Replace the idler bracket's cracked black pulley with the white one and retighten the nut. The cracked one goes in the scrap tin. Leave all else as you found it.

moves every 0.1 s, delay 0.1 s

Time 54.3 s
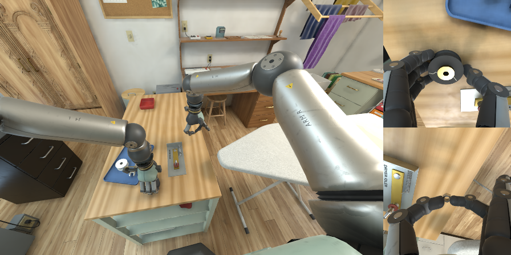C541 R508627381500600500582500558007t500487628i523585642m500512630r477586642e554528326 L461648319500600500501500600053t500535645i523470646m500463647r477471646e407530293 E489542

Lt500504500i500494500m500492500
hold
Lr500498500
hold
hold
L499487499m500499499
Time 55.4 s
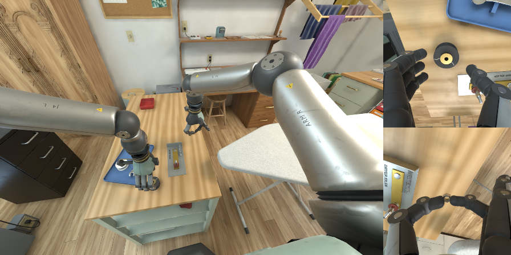C541 R508627381500600500582500558007t500487628i523585642m500512630r477586642e554528326 L460633319500600500501500600069t500542645i523459646m500455646r477459646e405521288 E489542

L462479519500503500500
L450492525500503500500
L444498528500503500500e477513489
L445498528501504500500e477521492
L448499526500503500500e484517495
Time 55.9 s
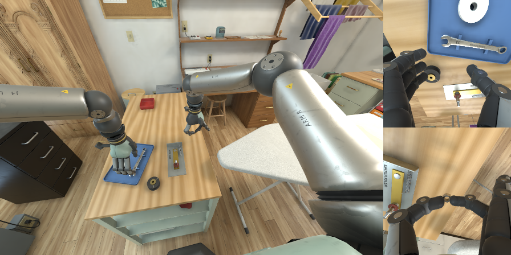C541 R508627381500600500582500558007t500487628i523585642m500512630r477586642e554528326 L435625332501600500506500600068t500543645i523458646m500457646r477459646e394519279 E489542

L453501523500503501500
L466509517
L480518510501501501500e496521506
L491522504e496523506
L498519501
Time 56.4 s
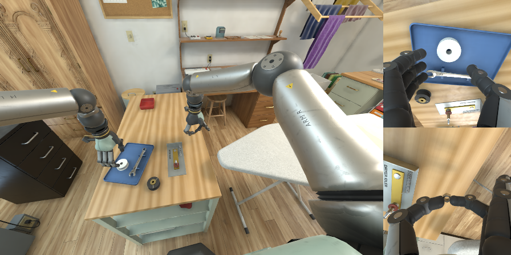C541 R508627381500600500582500558007t500487628i523585642m500512630r477586642e554528326 L415631341500600500510500599068t500543645i523458646m500457646r477459646e388527278 E489542

L502510500
hold
hold
hold
L500509500
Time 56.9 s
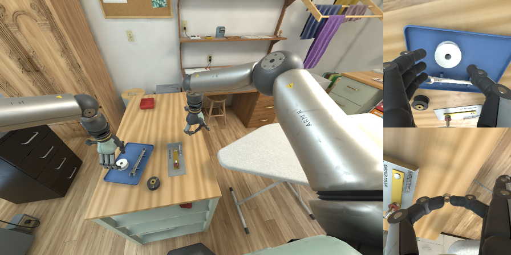C541 R508626381500600500582500558007t500487628i523585642m500512630r477586642e554527326 L415635342500600500510500599068t500543645i523458646m500457646r477459646e387531279 E489542

L499518502
L499520502e501517507
L500516501e499519505
L500514499
L501512499
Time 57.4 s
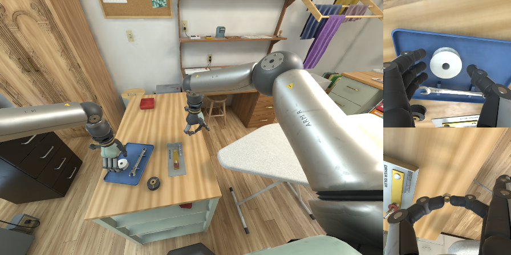C542 R508627381500600500582500558007t500487628i523585642m500512630r477586642e554528326 L415644343500600500510500599068t500543645i523458646m500457646r477459646e387537281 E489542

L501507499
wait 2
Lt500498500i500502500m500502500r500502500
Lt500495500i500505500m500506500r500505500
Lt500491500i500509500m500509500r500509500
Lt500489500i500511500m500511500r500511500
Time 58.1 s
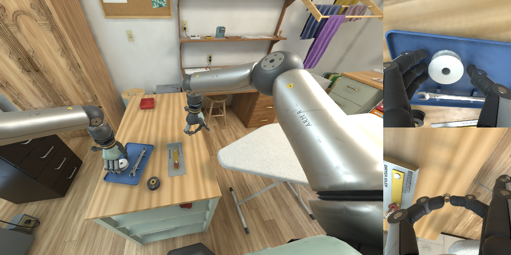C541 R508626381500600500582500558007t500487628i523585642m500512630r477586642e555528326 L415647343500600500510500599064t500541645i523460646m500459646r477460646e387540281 E489542

Lt500488500i500512500m500511500r500511500
Lt500499500i500500501m500500501r500501500
Lt500496499i500499500m500502500r500499500
Lt500491498i500500499m500506499r500501499
Lt500488497i500504499m500508498r500504499
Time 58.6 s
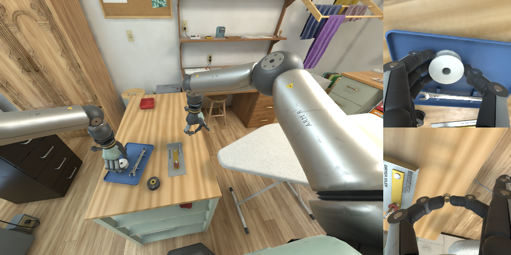C541 R508626381500600500582500558007t500487628i523585642m500512630r477586642e554528326 L415647343500600500510500599051t500534645i523469647m500465647r477469647e387540281 E489542

Lt500487497i500506499m500511498r500506499
Lm500513498
Li500504500m500515498r500505500
Lt500488498
L501497499
L501485499
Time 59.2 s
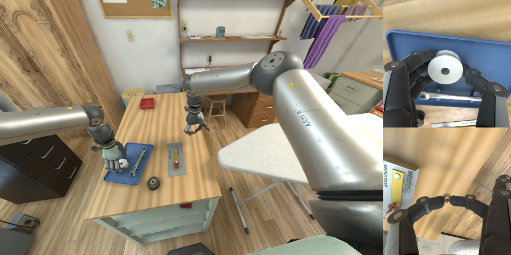C541 R508626381500600500582500558007t500487628i523585642m500512630r477586642e554528326 L415647343500600500510500599048t500531644i523473646m500465647r477473646e387540281 E489542

L501472499
L505463498
L511463498
L527472498
L543484498
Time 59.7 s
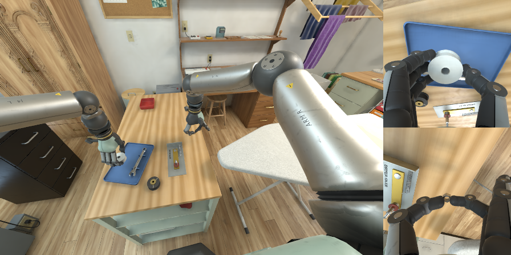C541 R508626381500600500582500558007t500487628i523585642m500512630r477586642e555528326 L418631343500600501510499599048t500531645i523473646m500465647r477473646e387533279 E489542

L553493498
L557498498e529498523
L559501498e533499524
L559501497
L558501497
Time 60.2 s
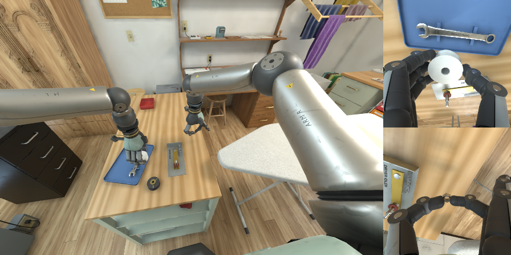C541 R508627381500600500582500558007t500487628i523585642m500512630r477586642e554528326 L448629342500600501510499599048t500531645i523473646m500465647r477473646e400530289 E489542

L557500498
L558501498
L557501497
L552500497e544497513
L545500498e542491508
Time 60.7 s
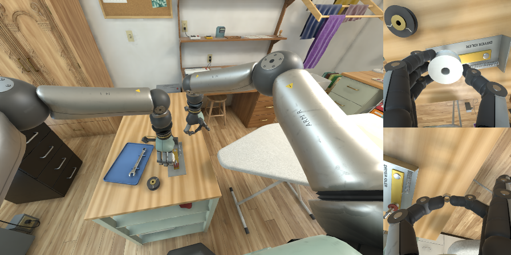C542 R508626381500600500582500558007t500487628i523585642m500512630r477586642e554528326 L480630341500600500510500599048t500531645i523473646m500465647r477473646e421532300 E489542

L534500498500501499500
L521500498
L509499499
hold
hold
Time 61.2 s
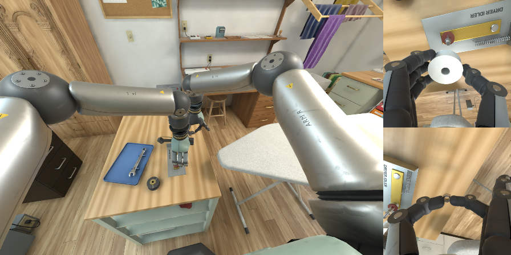C542 R508627381500600500582500558007t500487628i523585642m500512630r477586642e554528326 L494630341501600500511500599048t500531645i523473646m500465647r477473646e435531302 E489542

hold
hold
hold
L499499498
hold
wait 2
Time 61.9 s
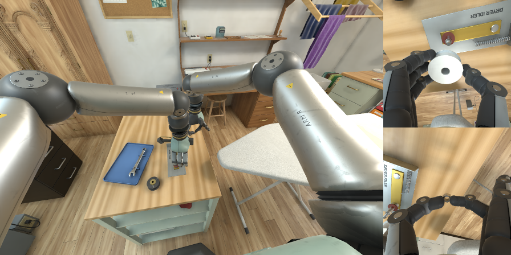C542 R508627381500600500582500558007t500487628i523585642m500512630r477586642e554528326 L493630341501600501511499599048t500531645i523473646m500465647r477473646e434531302 E489542

L489501501
L479502503499500501500
L478504503
L484507502
L492510500
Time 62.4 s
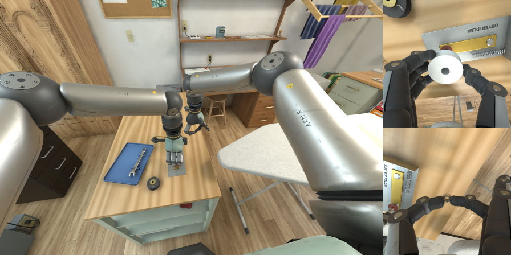C542 R508627381500600500582500558007t500487628i523585642m500512630r477586642e554528326 L486632342500600499511501599048t500531645i523473646m500465647r477473646e430531302 E489542

L498510499
L500506499
L500502499
hold
hold
hold
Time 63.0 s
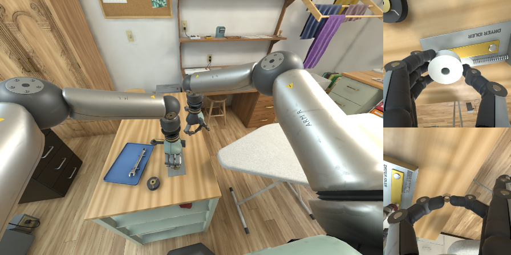C542 R508627381500600500582500558007t500487628i523585642m500512630r477586642e554528326 L485636342500600500511501599048t500531645i523473646m500465647r477473646e429533302 E489542

L500501499
L501503499
L500504499
L500504499
L500504499
L500504499
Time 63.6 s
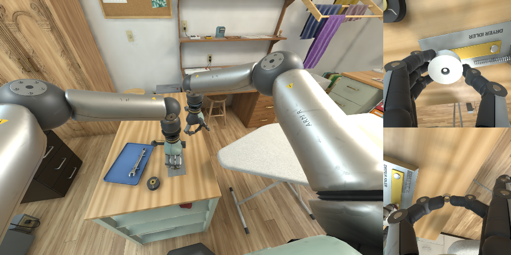C541 R508627381500600500582500558007t500487628i523585642m500512630r477586642e554528326 L485638343500600499511501599048t500531645i523473646m500465647r477473646e430535303 E489542

L500504499
L500504499
L500504499
L500504499
L500504499
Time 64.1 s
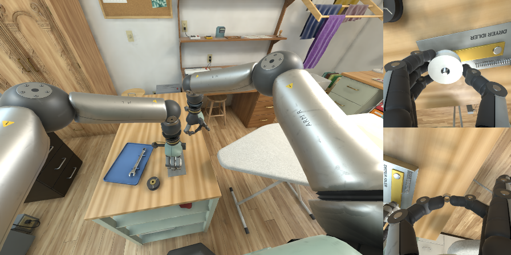C542 R508627381500600500582500558007t500487628i523585642m500512630r477586642e554528326 L485640342500600499511501599048t500531645i523473646m500465647r477473646e430536303 E489542

L499504499
hold
L500500499
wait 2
Lt500489497m500514497r500504498
Lt500495499i500501500m500507499r500502499
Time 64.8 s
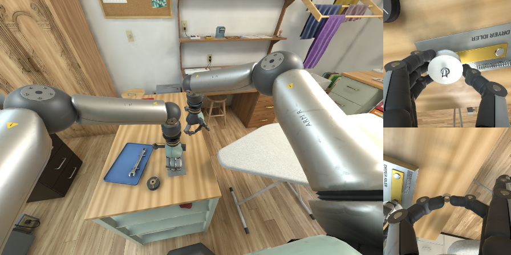C541 R508627381500600500582500558007t500487628i523585642m500512630r477586642e554528326 L485642343500600500511500599048t500531645i523473646m500465647r477473646e430538303 E489542

Lt500501500i500499500m500500501r500500501
Lm500499500r500499501
Li500499500r500499500
Lt500501500i500499500m500499500r500499500
Lt500502500i500498500m500499500r500498500
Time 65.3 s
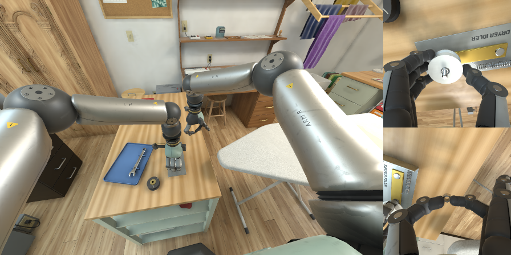C541 R508627381500600500582500558007t500487628i523585642m500512630r477586642e554528326 L485642343500600500511500599052t500533645i523472646m500463647r477472647e430538303 E489542

Lt500506500i500494500m500495500r500493500
Lt500508500i500490500m500493499r500489500
Lt500506500m500495499r500491500
Lm500498500
Lm500501500
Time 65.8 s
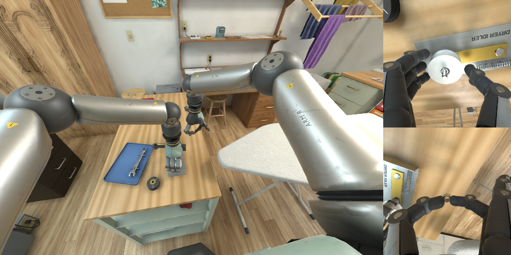C542 R508627381500600500582500558007t500487628i523585642m500512630r477586642e554528326 L485642342500600500511500599064t500540645i523463646m500457647r477462647e430538303 E489542

Lm500502500
Rt500504498i500506496m500497499 L499492498m500503500
L500479498m500503500
L500473499
L500475498
L500483498
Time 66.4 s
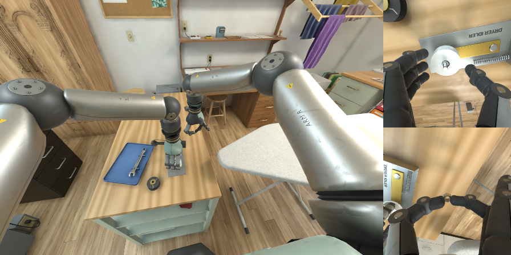C542 R508627381500600500582500558007t500487628i523588641m500512630r477586642e554528326 L485635342500600500511500599062t500540645i523462646m500460647r477461647e429533302 E489542

hold
hold
hold
Lt500503501i500495501m500498501r500495501
Lt500512503i500478501m500489502r500481501
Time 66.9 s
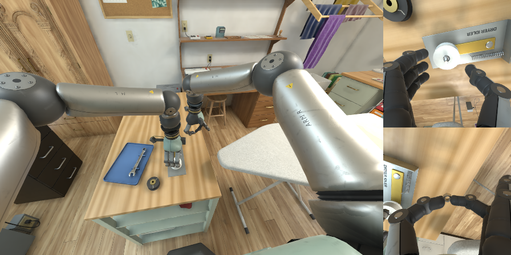C542 R508627381500600500582500558007t500487628i523588641m500512631r477586642e554528326 L485631342500600499511501599062t500540645i523461646m500460647r477461647e429531301 E489542

Lt500523503i500465499m500477502r500462497
Lt500527500i500451488m500471499r500446484
Lt500523498i500459483m500477498r500463487
Rt500503499m500495498 Li500474485r500480489
Lt500509498i500487490r500489491
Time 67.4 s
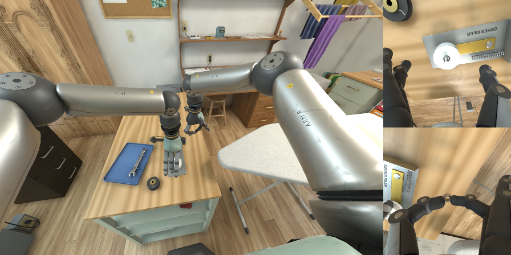C542 R508627381500600500582500558007t500487628i523588641m500512631r477586642e554528326 L485631342500600499511501599123t500569647i523407636m500428648r477406636e429531302 E489542

Lm500499499
Lt500502499
L497498497t500497499m500504499e499497499
L493498493t500493500m500507500
L490497490t500491500m500509500
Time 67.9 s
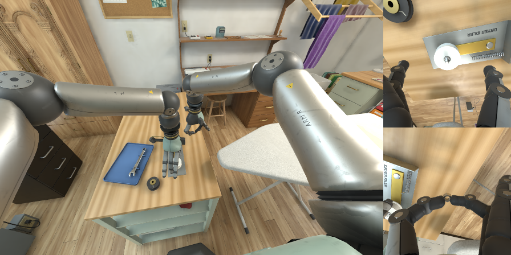C542 R508627381500600500582500558007t500487629i523588641m500512631r477586642e554528326 L484631342500600500511500599125t500572645i523398629m500429647r477398629e428530301 E489542

L490497489t500490500m500510500
L489497489t500491500m500510500
L488498487500499500500t500492499m500510500
L486499485t500494499m500511500
L484499484500499500500t500494499m500511500
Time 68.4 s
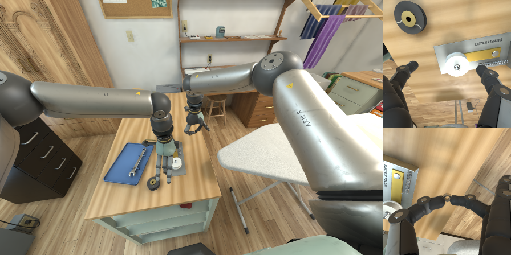C542 R508627381500600500582500558007t500487629i523588641m500512631r477586642e554528326 L478630336500600500510500599096t500559645i523398629m500445647r477398629e421529299 E489542

L483499484t500493500m500511498
L483499483500499500500t500492500m500511493
L485501484500498500500t500492500m500511489
L486504486500497500500t500491498m500511486
L487506486500497500500t500491495m500510490
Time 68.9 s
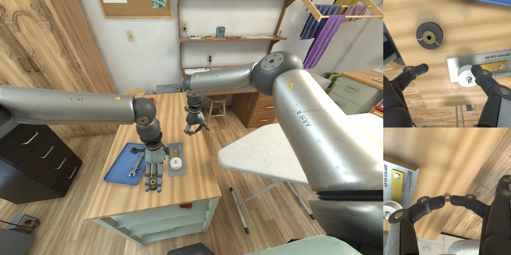C541 R508627381500600500582500558007t500487629i523588641m500512631r477586642e554528326 L470631327500600500508500600068t500550645i523398629m500464638r477398629e410529295 E489542

L487506486500497500500t500491492m500504495
L488505487500498500500t500491489m500503499e489501494
L490504489500498500500t500491488m500503500
L492503492500498501500t500491491
L494503493500498501500t500496499m500502499
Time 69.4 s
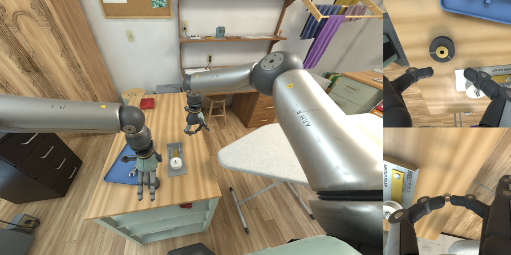C541 R508627381500600500582500558007t500487629i523588641m500512631r477586642e554528326 L463634321500600500503500600044t500534632i523398629m500472631r477398629e403530291 E489542

L495503494t500501504i500502502m500507498r500503503
L495502494500499500500t500503500i500499500m500501500r500500501
L496501495t500499498m500499501
Lt500497497m500497501r500499499
hold
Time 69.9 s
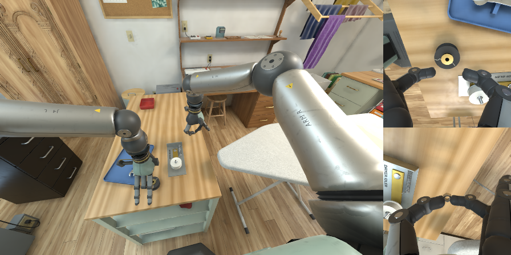C541 R508627381500600500582500558007t500487629i523588641m500512631r477586642e554528326 L460635318500600500501500600040t500532630i523397629m500474630r477398630e400531289 E489542

Lt500497499
hold
Lt500498500r500497497
hold
L501499499
hold
Rt500502499m500495497
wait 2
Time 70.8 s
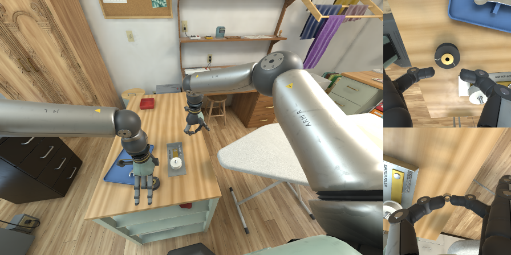C541 R508627381500600500582500558007t500487629i523588641m500512631r477586642e554528326 L460635318500600500501500600037t500529629i523397629m500473631r477399631e400531289 E489542

L501510499m500501500r500498498
L502519499500500499500t500499500r500497497
L502520499
L500516499
L501513499
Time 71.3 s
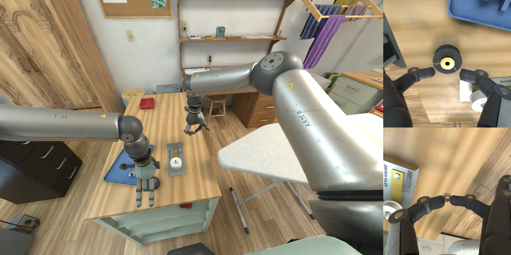C541 R508627381500600500582500558007t500487629i523588641m500512630r477586642e554528326 L461642318501600500501500600036t500528629i523397629m500474631r477400631e401535291 E489542

L501510499
hold
hold
hold
hold
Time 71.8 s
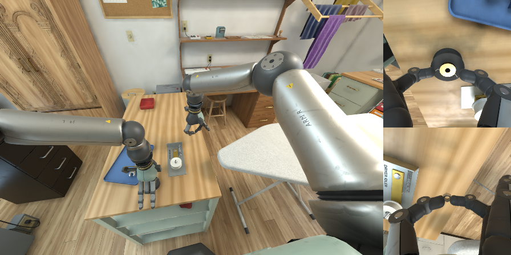C541 R508627381500600500582500558007t500487629i523588641m500512630r477586642e554528326 L461646318501600500501500600036t500528629i523397629m500474631r477400631e401538292 E489542

L500500499
L500502499
L500502499
L500502499
L500502499
L500499499m500499500
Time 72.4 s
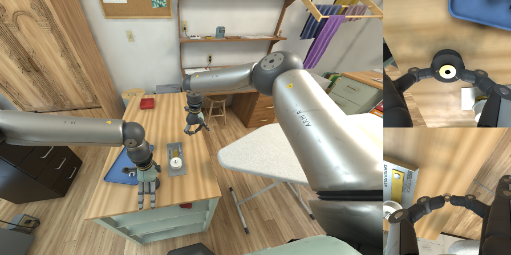C541 R508626381500600500582500558007t500487629i523588641m500512630r477586642e554528326 L461647318501600500501500600036t500528629i523397629m500474630r477400631e401539292 E489542

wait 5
Lt500499500m500501500r500498498
Lt500495500m500505500
hold
Lm500505500
Lt500497500m500505500
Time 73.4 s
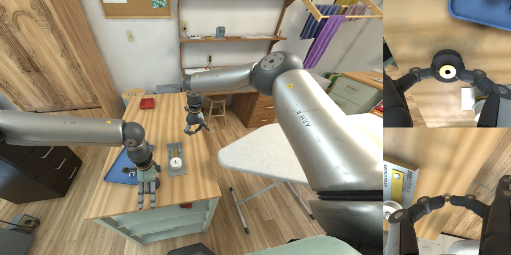C541 R508627381500600500582500558007t500487629i523588641m500512630r477586642e554528326 L461647318501600500501500600030t500525629i523397629m500477630r477400632e401539292 E489542

Lm500505500
Lt500497500m500505500
Lt500497500m500505501
Lt500496500m500505500
Lt500500499i500501501m500502499
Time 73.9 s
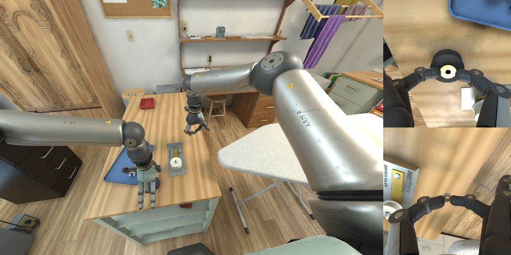C541 R508627381500600500582500558007t500487629i523588641m500512630r477586642e554528326 L461647318501600500501500600020t500522629i523397629m500483631r477400632e401539292 E489542

Lt500498498i500505504m500504497r500501500
Li500506505r500504503
L500501500t500496499i500506505m500505498r500505504
Lt500496499i500506505r500503502
L500500499i500506505r500501501
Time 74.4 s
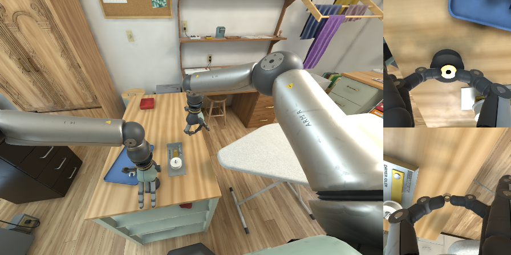C541 R508627381500600500582500558007t500487629i523588641m500512630r477586642e554528326 L461647318501600500501500600019t500521629i523402633m500484630r477407637e401539292 E489542

Li500507505
Li500504503r500499499
hold
hold
L500496499t500497499r500502501
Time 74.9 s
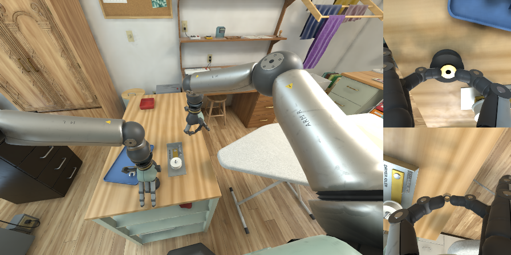C541 R508627381500600500582500558007t500487629i523588641m500512630r477586642e554528326 L461647318501600500501500600019t500521629i523409639m500484630r477409639e401539292 E489542

L500491498m500506498r500504502
L501484498t500497499i500499499r500504502
L501477499t500496499r500504502
L502471500r500505502
L505469504t500496498i500502501r500504502
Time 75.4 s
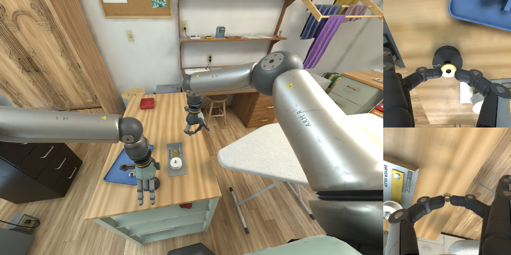C541 R508627381500600500582500558007t500487629i523588641m500512630r477586642e554528326 L461641318501600500501500600017t500521629i523410639m500485630r477414641e400535291 E489542

L516475513i500504502
L526484522
L533493529i500504502e538496519
L536499531i500505502
L535500531
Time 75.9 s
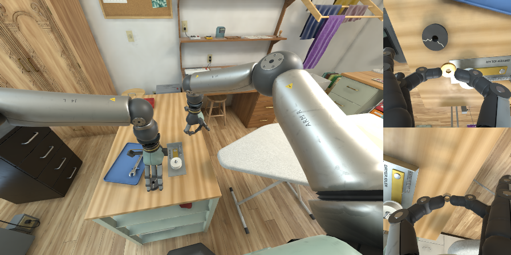C541 R508627381500600500582500558007t500487629i523588641m500512630r477586642e554528326 L471630328501600500501500600017t500520629i523413641m500485631r477418643e410529295 E489542

L531500527
L524500520
L516500513
L507499507
L501499501
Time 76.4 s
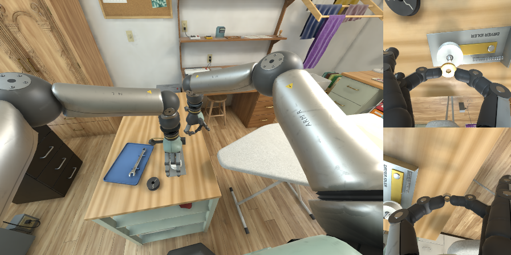C542 R508627381500600500582500558007t500487629i523588641m500512630r477586642e554528326 L486631341500600500501500600017t500520629i523418642m500485631r477418643e428531301 E489542

Rt500503498
hold
L500499499
hold
L499503499
L497510498500500501500
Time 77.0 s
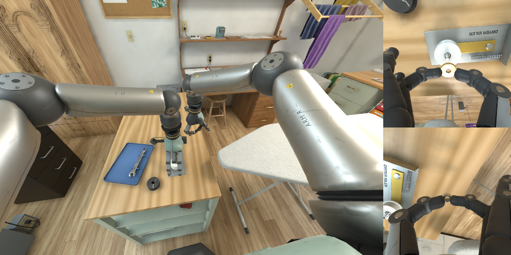C542 R508627381500600500582500558007t500487629i523588641m500512630r477586642e554528326 L486630342501600500501500600017t500520629i523418642m500485631r477418643e429531302 E489542

L496513497
L497511498
L498507498
hold
hold
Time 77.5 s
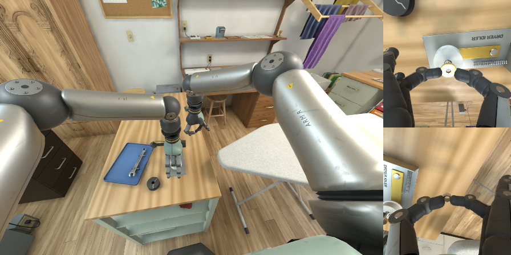C542 R508627381500600500582500558007t500487629i523588641m500512630r477586642e554528326 L485636341500600500501500600017t500520629i523418642m500485631r477418643e428535302 E489542

hold
L500500499
L500502499
L500504499
L499504499
L499504499
